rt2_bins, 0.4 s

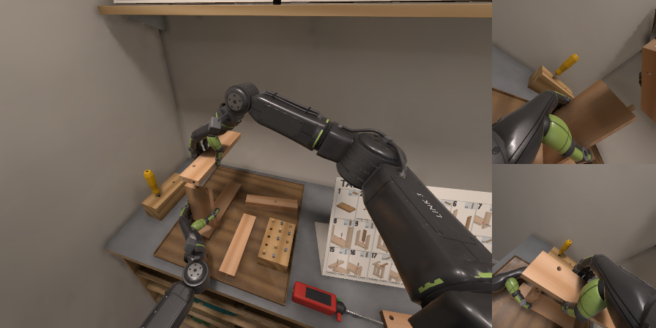R 601 -13 278, 0 3 -100, 57 82 2, 53, tips 15 13 124, 22 81 125, 4 81 126, -12 82 122, -27 75 109. L 579 25 99, 81 -59 1, -59 -81 0, 86, tips 15 5 124, 21 -103 125, 4 -88 127, -12 -93 123, -29 -96 106. Base. Head -13 38. Camera 108 -20 633, 77 -17 -61, -22 -98 0

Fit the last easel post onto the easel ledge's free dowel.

0 128 127 103 128 128 128 153 128 128 128 128 128 128 128 128 128 128 128 128 128 128 128 128 128 128 127 128 128 66 128 128 128 128 128 128 128 128 128 128 128 128 128 128 128 128 128 128 128 128
